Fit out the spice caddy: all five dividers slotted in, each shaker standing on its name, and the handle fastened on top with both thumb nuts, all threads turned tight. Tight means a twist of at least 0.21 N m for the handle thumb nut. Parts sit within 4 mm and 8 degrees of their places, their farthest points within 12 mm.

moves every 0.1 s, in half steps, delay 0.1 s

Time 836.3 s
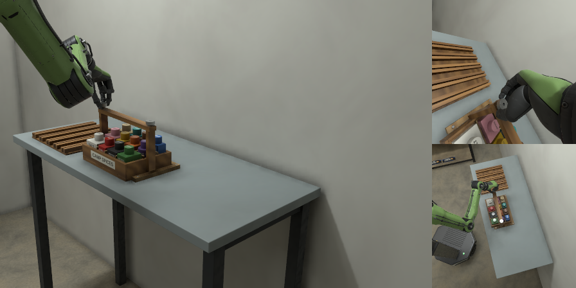C518 R409591632521598496533497594022t514526625i524563625m506562625r490540565e411558540

R510498499516582540500r500500497
R508498498517586538500r500500497
R508498498515586534500
R506500497510586531500r500501497
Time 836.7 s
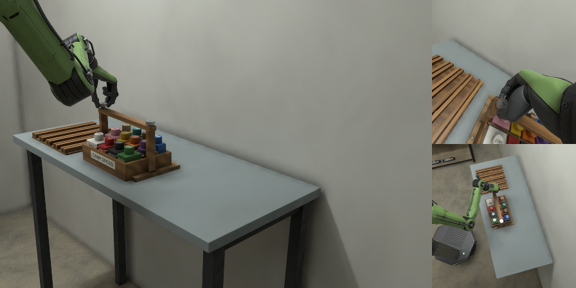C518 R409591631494600503578503562020t514528624i524563625m506562625r490540561e411557543

R505500499501586526500r500501497
R503500499492578521500t502513497i499496499m500495498r500500498
R500500500493548512500t501505499i500499500m500499500r500499501
R499500502499510502500t500499500i500501500m500501500r500499502
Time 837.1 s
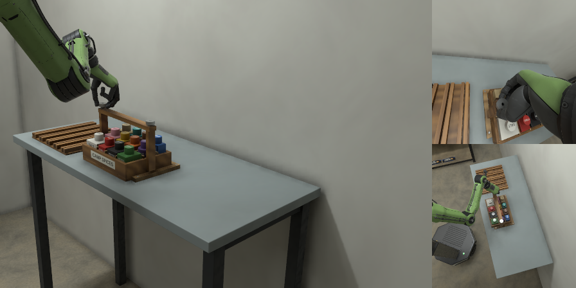C518 R410591631482598511598517511020t513527625i523562625m506561624r490541558e407557550

R499498502505466491500t501498500i500503500m500502500
R496498502506434482500t501498500i500504500m500504500
R494498503500418477500t501497499i500505500m500505500
R491500504494414471500i500504500m500506500r500500503
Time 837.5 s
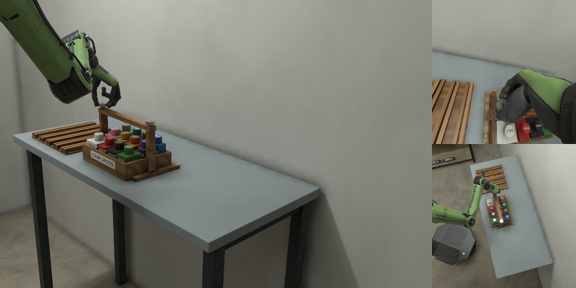C518 R410591631486599508592510538026t514524625i524565625m506564625r490540560e408557547

R490500506489414468500t501499500i500503501m500505501r500500504
R490502506484414463500t501506501i500498501m500496501r500500505
R489502503484416460500t501511500m500496500
R488502500485422461500t501506500i500494500m500495500
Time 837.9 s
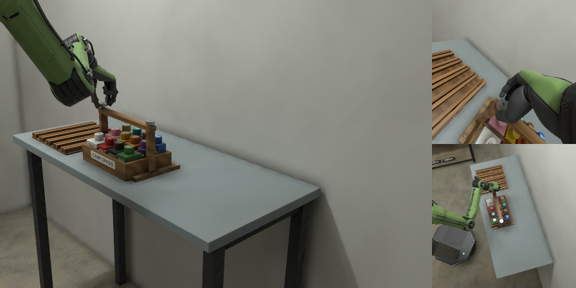C518 R409591632508600497554498584028t515524625i524568626m506567626r490540565e411557542

R494502499492452474500t500501500i500494500m500495500
R500502500499490495500t500506498i500498499m500498499
R506500501506534517500t500512497i499497499m500495498r500501498
R509500501512566535500t501519495i499495498m500494497r500500497
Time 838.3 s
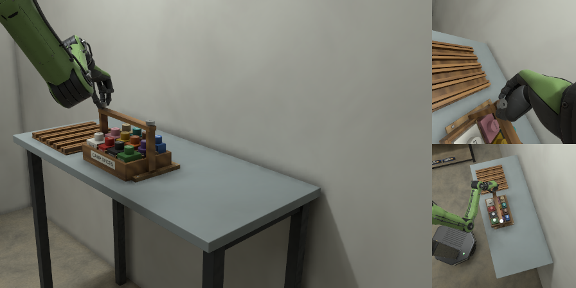C518 R408591632522598497532496595022t516527625i524563625m506564625r490540566e411558540

R510498499516582540500i499495498
R508500498516586540500t501518495i499494498m500493497r500500497
R509500496514588536500r500500497
R508500498510586531500
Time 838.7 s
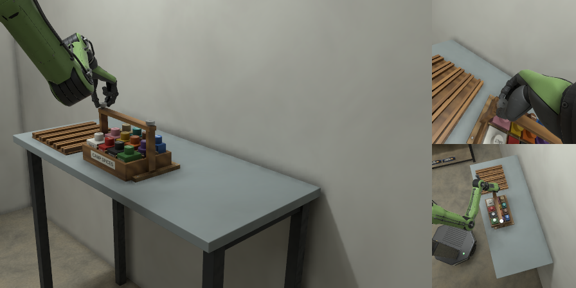C518 R409591632494600503578503562020t515528625i523562625m507564624r490540562e411557543

R506502497501584526500t501515496i500496499m499494499r500501497
R504500498494578522500t500510498i500498500m499497500r500500498
R501500498493548512500t500504499i500499500m500499500r500500501
R500500500498510503500t500499500i500501500m501500500
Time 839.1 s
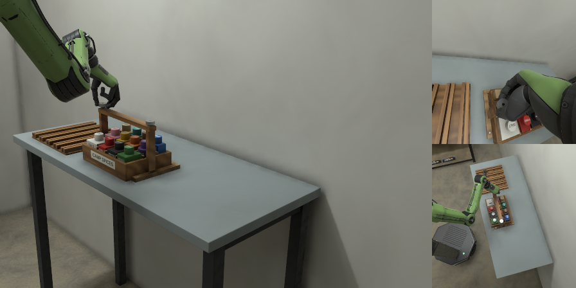C518 R409591631482598511598517511021t515527625i524562625m506564625r490541559e407557550

R498500499504466493500t501499500i500503500m501502500
R497498501507434483500t501498500i500504500m500503500
R495498501502418476500t500497500i500505500m500505500
R494500503494414471500t499497499i500505500r500500502
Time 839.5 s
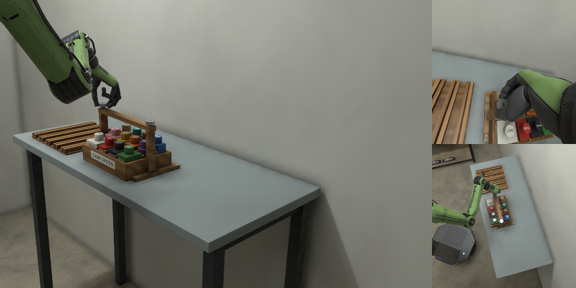C518 R410591631486599509592510538026t516524625i524565625m507566625r490540561e408557547

R493500505487414467500i500504500r500500504
R490500506484416463500t499509499i500497500m499497500r500500505
R488500505484416460500t499507500i500497501m499496501
R487500502485422461500
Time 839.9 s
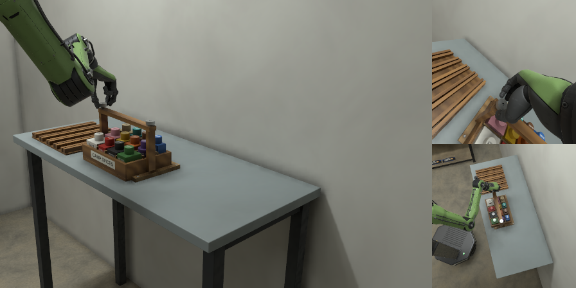C518 R409591632508600497555498584027t515525625i524567625m506568625r490540565e411557542

R493502500492452474500t500500499i500496500m500496500
R500502500499490495500t499503499i500497500
R506502501506534517500t499507498i500497499m500498499r500500499
R509500501512566535500t500513497i499496498m500497498r500500497
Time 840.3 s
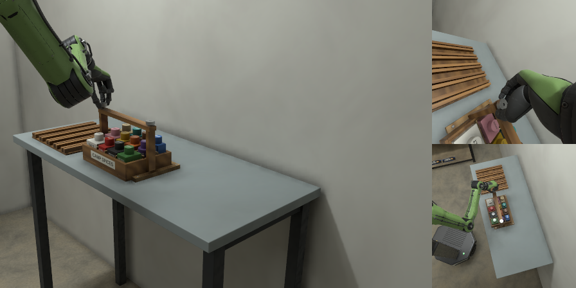C518 R409591632522598496532496595023t516525625i524563626m506564625r490540566e411558540

R508500498516582540500t500514497m500497498
R508500498517586538500t502515497i499496499m500496499r500500497
R508500498514586536500i499495499m500495499r500500497
R508500498510586531500t503515496m500494498
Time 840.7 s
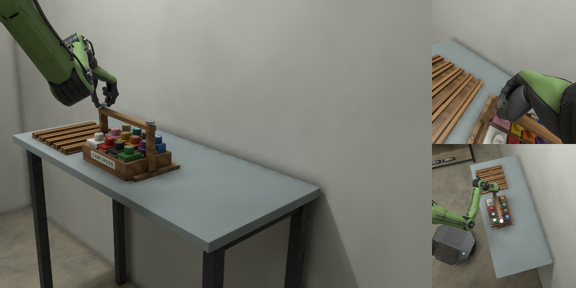C518 R409591632494600503578503562020t514528624i523562625m506564624r490540563e410557543

R506500497501586526500t503516495i499494498r500500497
R504500498492578521500t502513497i499496499m500495499
R503500499493548512500t500505499i500499500m500499500r500500501
R500500500499510502500t499500500i500501500m500501501
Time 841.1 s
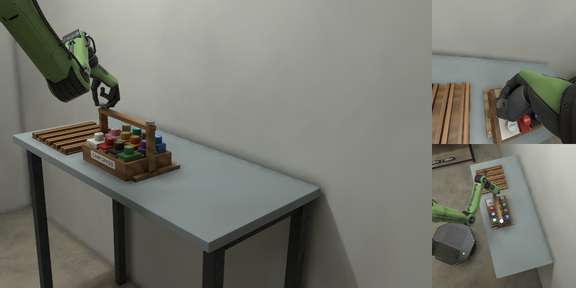C518 R409591631481598510598517511020t515527625i523562625m506563624r490540559e406557550

R498500499505466491500t500499499i500503500m500503500
R497500501506434482500t500498499i500504500m500504500
R496498502500418477500t500497499i500505500m500505500
R493498505494414471500i500505501r500500502
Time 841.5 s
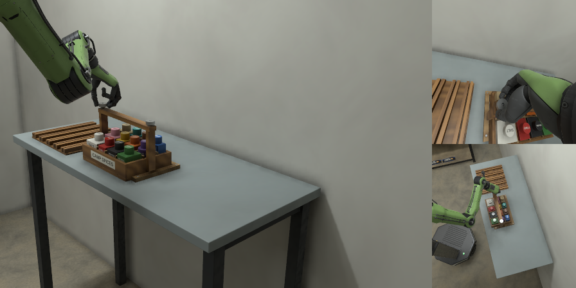C518 R410591631486599508592510538027t515524624i523565625m506566624r490540561e408557547

R490500506489414468500t500499500i500504500r500500503
R488502505486414464500r500500504
R489502503484414460500m500501501
R490500501486420460500t500501500
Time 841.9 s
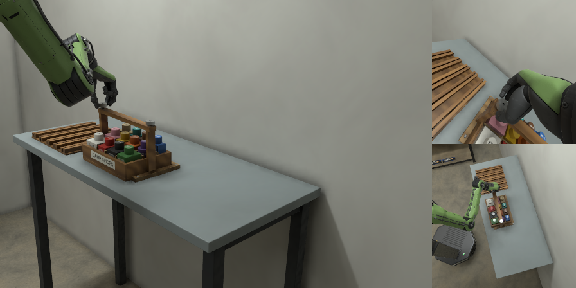C518 R409591632508600497555498584032t515522624i523569625m506569625r490540565e411557542

R493500500492448474500
R496502500497480489500
hold
hold
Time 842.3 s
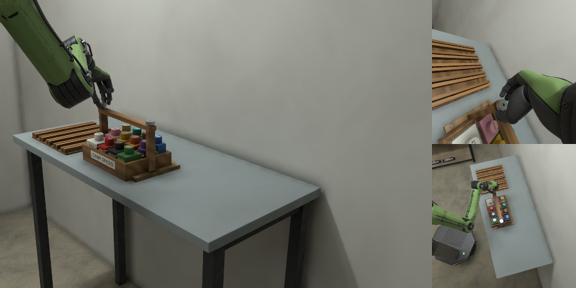C518 R409591632525597497526496596032t515523624i523569625m507570626r490540566e411558540

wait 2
Rt500508500i500493500m500494499
R501500498t500510500i500491500
Rt500499500i500496500m500494500
Ri500496500m500495500
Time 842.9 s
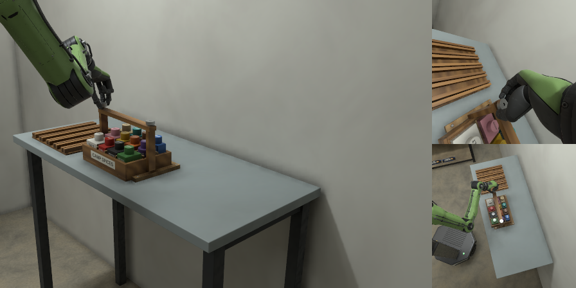C518 R408591632524597497527496596023t515527625i523564625m506565625r490540566e411558539

Rt500502499i500499500m500501500
Rt501510498i500497499m500498498r500500499
Rt501516497i499495498m500496498r500500497
Rt502519496i499493498m499494498
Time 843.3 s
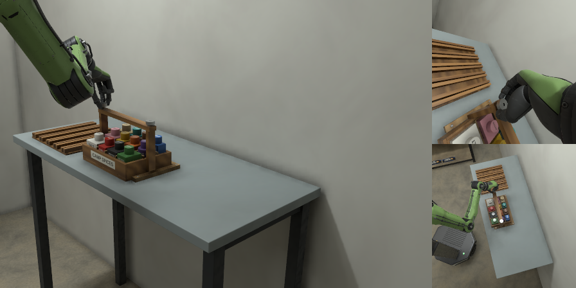C518 R409591632525597497527496596022t515526624i524563625m507564624r490540565e411558539

Rt501517496i499492498r500500497
R499500502500502500500r500500497
R499500502501504503500m500495498
R499500502501504503500r500500497
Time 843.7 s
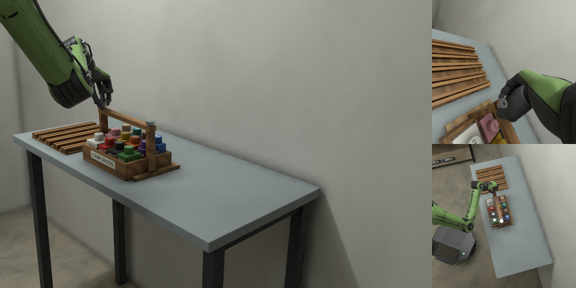C518 R409591631524597497527496596020t514528624i524563625m506563624r490541561e411558539

R503498502505522512500r500501497
R506498501510552527500
R509498501513574538500
R510498499515584539500t503516495r500501498
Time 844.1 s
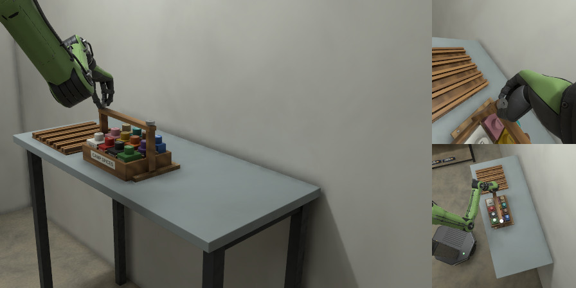C518 R409591632511599497550497587020t513528624i524562625m506563624r490541558e411558540

R509498496516586537500
R506500497513586533500
R506500497504584528500
R505500499496584523500
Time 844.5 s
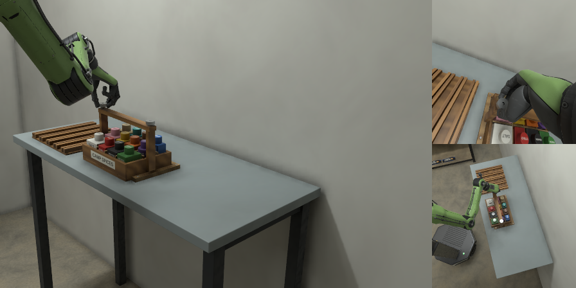C518 R409591631487599508590508543020t513528624i524562625m506562624r490542556e410557544

R503500499493566517500t502508499i499496499m500498500
R500498500496530507500t500501500i500501500m500501500
R500498500502486497500t501499500i500502500m500502500
R497498501507448488500t501498499i500504500m500503500
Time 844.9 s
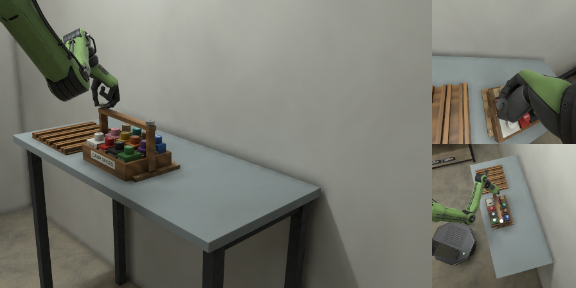C518 R410591631481598511598518510022t512526625i524563625m506563624r490542556e406556552

R496498502505426480500t501497499i500504500m500504500
R494500503496416475500i500506500m500504500r500499502
R493502505490414469500t501498500m500504501r500499505
R491502504485414466500t501500500m500503501r500498506
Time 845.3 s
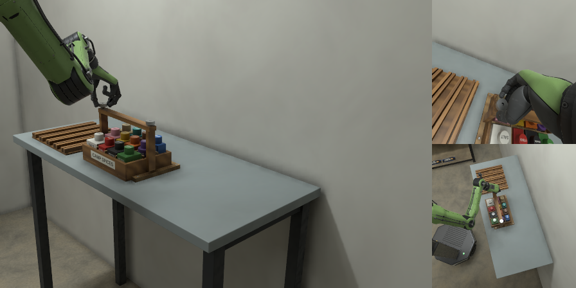C518 R409591631492600504581504558030t513523624i524568625m506567624r490542557e410557544

R489500503483416462500t502506500i500496500m500498501r500499508
R487500502485416459500t501511500i500496500
R490502501489436468500t501507500i500496500m500496500
R496502500t500498500i500496500m500496500
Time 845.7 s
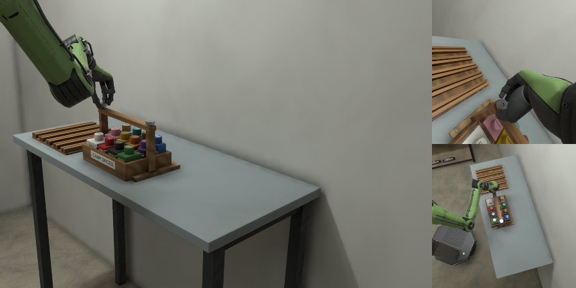C518 R409591632520598496535496594025t515527624i524566625m506566625r490540566e411558541

R502500501503514506500i500496500m500496500
R508500502510552527500t499500500i500498500m500501500
R510500499515576539500t500508499m500498499r500500499
R509500496516584540500t501515497i499497499m500496498r500500497
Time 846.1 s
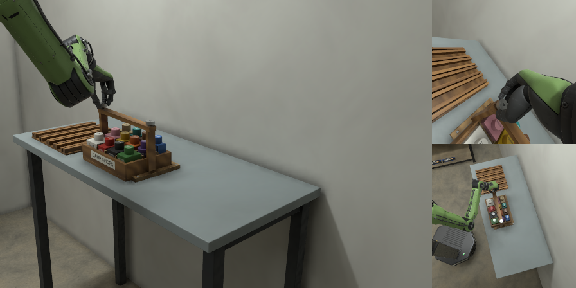C518 R409591632511599497550497587024t514525624i524563625m506564625r490540566e411558541

R507500495516586537500t503519495i499495498m500494497
R506500497511586532500t503516496i499494498m500495498r500500497
R507500500504586528500t503516495i499492497m500494498r500500497
R505500499498584524500t503516496
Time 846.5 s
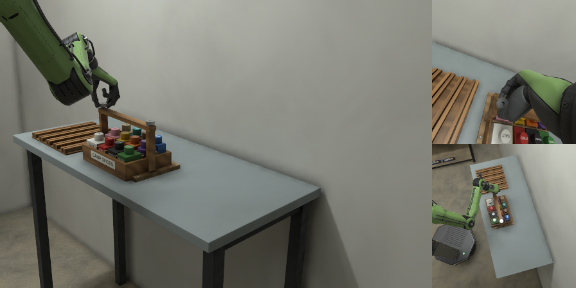C518 R409591631487599508590508543020t513528624i524563625m506563624r490540563e410557544

R503498499494564515500t502509498i499497499m500498499r500500499
R502498501496530507500t501501500i500501501m500501500r500500502
R500498500501488498500t501500500i500503501m500502501
R499498502505448487500t501499499i500504500m500504500
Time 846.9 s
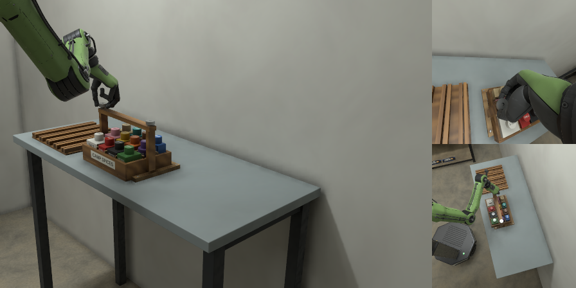C518 R410591631481598511598518510022t512526625i524563625m506562623r490540562e406557552

R496498502505424480500t501498499i500505500m500505500
R494500503499416474500m500503500
R491500504490414469500t500499500
R490500506485414466500
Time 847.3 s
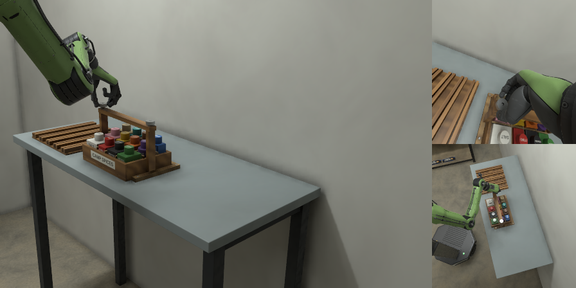C518 R409591631492600504582504558029t513524624i524568625m506567624r490540563e410557544

R489500503483416462500t502505500i500495500m500498501r500500503
R489502503485416459500t502505500
R491502499490434466500t501505500m500497501
R496502500496470484500t500499500i500496500m500496500
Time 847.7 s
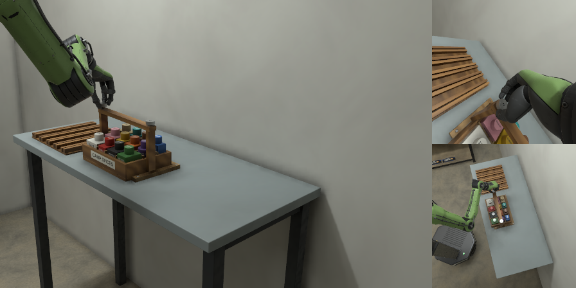C518 R409591632520598497535496594024t515526624i524564625m506566625r490540566e411558541

R502500501502514508500m500496500
R506500501509554528500t500504499i499498499m500499499
R508500498513576538500t501511498i499496499m500497499r500500498
R509500496516584540500t502517496i498494498m500495497r500500497
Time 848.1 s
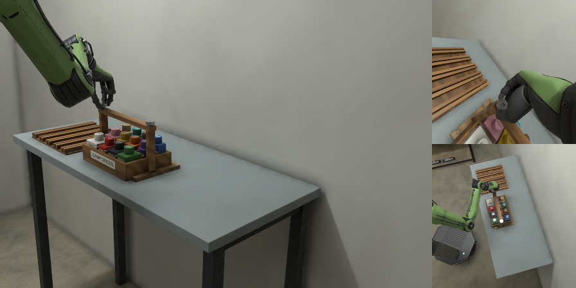C518 R409591632511599497550497587023t514525624i524562625m506563625r490540566e411558541

R507500495516586537500i499493498m500494498
R507500495511586532500t502511498i499494498m500496499r500500497
R506500497504584528500i499493498r500500497
R505500499498584524500
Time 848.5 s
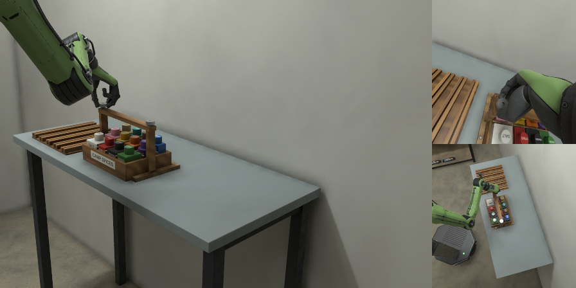C518 R409591631487599508590509543020t514527624i524562625m506562624r490541562e410557544

R501500498494564515500t501506498i499497499m500498499r500500499
R501498498496530507500t501501499i500501500m500501500r500500502
R500498500502486497500t501499499i500502500m500502500
R497498501505448487500t501498500i500504500m500503500
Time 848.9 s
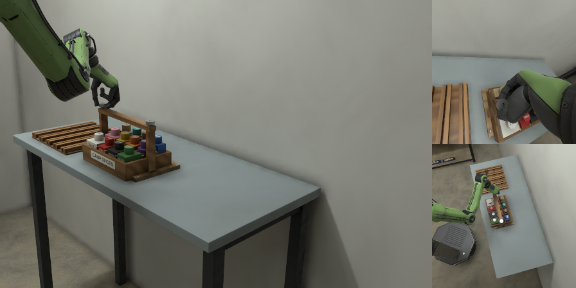C518 R410591631481598511598518509023t513525624i524562625m506563624r490540562e406556552

R496498502505424480500t501498500i500505500m500504500
R494500503499416474500t500497500m500504500
R491500504490414469500t500498500
R490500506485416466500t501500500i500503500m500502500r500500501
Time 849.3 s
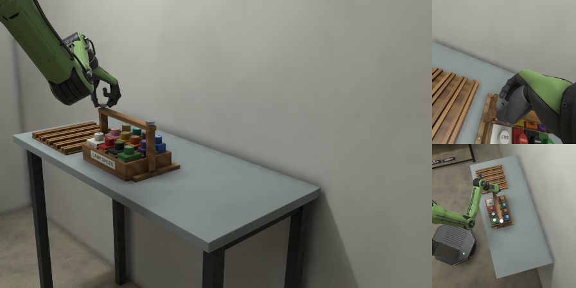C518 R409591631492600504581504558030t514523624i524567625m506567624r490541563e410557544

R491500504483416462500m500502500r500500502
R490502501485416459500m500502501r500500503
R491502499490432466500
R494502499494466483500
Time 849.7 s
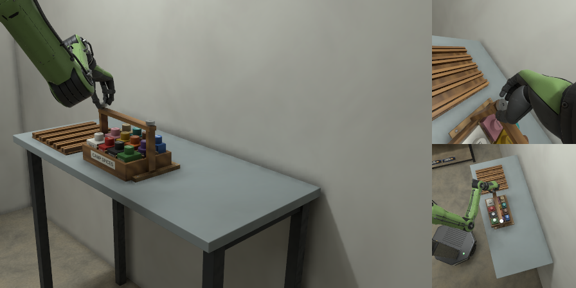C518 R409591632520598496535496594032t515523624i524570625m506570625r490540565e411557541

R496500500499490495500
hold
hold
R499500502t500508500i500492500m500495500
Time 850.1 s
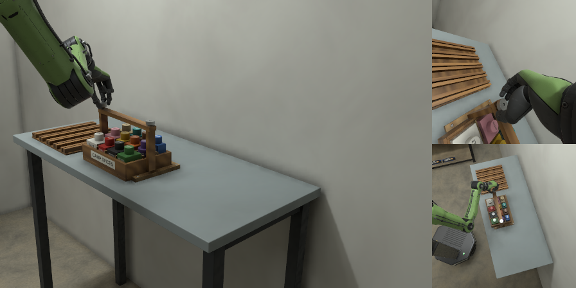C518 R408591632525597497526496596032t515523624i524570625m506570625r490541566e411558539

Rt500510500i500491500
R499502502501502503500t500504500i500495500m500495500
R501500503501504503500t500498500i500496500m500495500
R502502504501504503500t501504499i500499500m500499500
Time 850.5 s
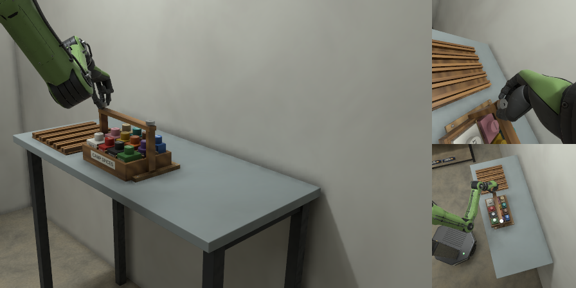C518 R408591632524597497527496596023t514527625i524563625m506565625r490541566e411558539

R503500502501510505500t501510498i499496499m500497499r500500499
R504500500505536519500t502517496i499494498m500495497r500500497
R507498500511564532500t502519495i499494498m499494497
R510498499515582539500i499493498m499493497r500500497
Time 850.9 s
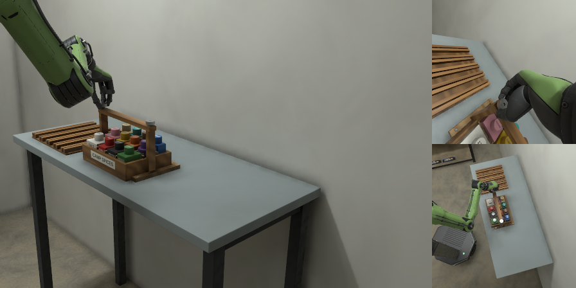C518 R408591632514599496544497590020t514527624i524561625m507564625r490541564e411558540

R510500499517586538500r500500497
R509500496515586534500
R507500495510584531500r500500497
R506500497501584526500
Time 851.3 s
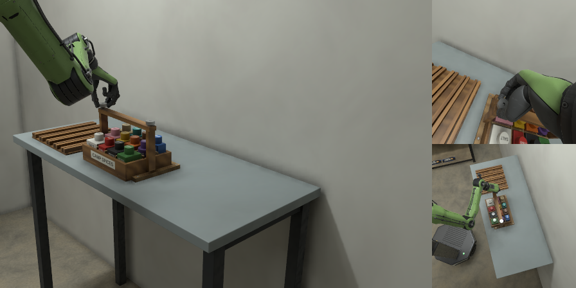C518 R409591632489599507586506550019t514528624i524560625m506563624r490541561e410557544

R504500498492578521500t501513497i499495498m500496499
R501500498493548512500t500505499i500499500m500499500r500500501
R500500500499510502500t500499500i500501500m500501500
R498500499505466491500t500499499i500503500m500502500
